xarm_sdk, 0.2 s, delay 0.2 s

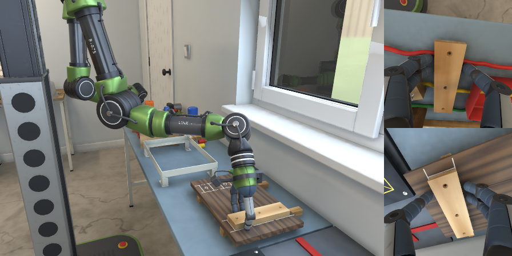R 416 -542 57, 5 2 -100, 25 97 3, 55, tips 0 -35 145, 12 35 147, -12 40 147. L 326 447 18, 0 0 -100, 1 100 0, 52, tips 0 35 146, 12 -34 147, -12 -34 147. Base. Camera 58 -1071 511, 35 88 -31, 93 -37 0
right.set_servo_cartesian([415.6, -541.9, 57.1, 178.0, 2.6, 165.5])
right.set_gripper_position(371)
right.move_thumb(0.0, -34.9, 144.8)
right.move_index(11.5, 34.6, 146.7)
right.move_middle(-11.5, 39.8, 146.6)
left.set_servo_cartesian([326.2, 446.8, 18.2, -179.8, -0.1, 179.6])
left.set_gripper_position(352)
left.move_thumb(0.0, 34.9, 145.7)
left.move_index(11.5, -34.4, 146.9)
left.move_middle(-11.5, -34.4, 146.9)
base.move(0.0, 0.0, 0.0)

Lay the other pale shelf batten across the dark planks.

right.set_servo_cartesian([416.8, -537.9, 87.7, 178.5, 2.5, 166.7])
right.set_gripper_position(441)
right.move_thumb(0.0, -41.9, 145.7)
right.move_index(11.5, 40.8, 146.6)
right.move_middle(-11.5, 41.2, 146.6)
left.set_servo_cartesian([326.1, 446.8, 18.2, -179.8, -0.1, 179.6])
left.set_gripper_position(354)
left.move_thumb(0.0, 35.4, 145.8)
left.move_index(11.5, -34.9, 147.0)
left.move_middle(-11.5, -34.9, 147.0)
base.move(-0.1, -0.1, 0.0)
